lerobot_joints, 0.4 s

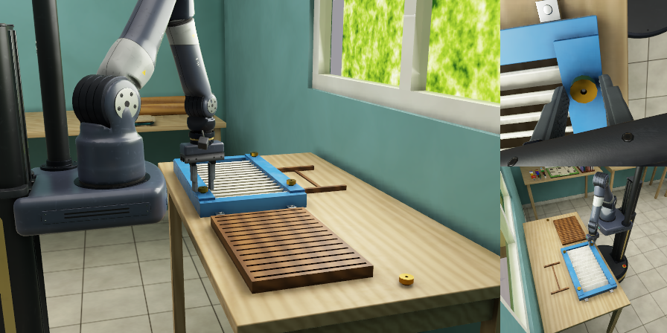R joints -41 43 116 -1 21 123, 301 206 42, 0 -1 -100, -99 -15 0, 36. Torso joints 576. Base. Camera 48 -1173 448, 26 93 -24, 96 -27 0
{"j1.pos": -40.8, "j2.pos": 43.4, "j3.pos": 116.2, "j4.pos": -0.9, "j5.pos": 20.7, "j6.pos": 122.7, "grip.pos": 32, "t1.pos": 576.0, "forward.pos": 0.0, "left.pos": 0.0, "turn_left.pos": 0.0}

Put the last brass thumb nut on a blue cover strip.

{"j1.pos": -29.7, "j2.pos": 36.5, "j3.pos": 118.3, "j4.pos": -0.3, "j5.pos": 25.0, "j6.pos": 109.0, "grip.pos": 42, "t1.pos": 576.0, "forward.pos": 0.0, "left.pos": 0.0, "turn_left.pos": 0.0}
